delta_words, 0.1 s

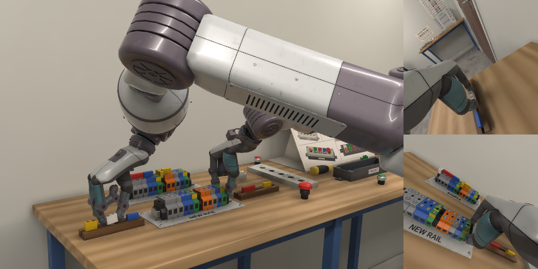R 67 405 1217, -4 100 2, -56 -4 83, 13, tips 19 35 153, 23 81 155, 9 55 79. L -208 409 1013, -2 100 -1, 79 2 62, 12, tips 23 -33 153, 25 -76 155, 9 -56 79. Camera 451, 0 20 98, 100 -2 0

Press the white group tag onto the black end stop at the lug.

R down 2 near 1 tipaway 0 close 13t501504499i501496499m500500500 L up 26 tipaway 0 close 12t503482495i502517494m500500500
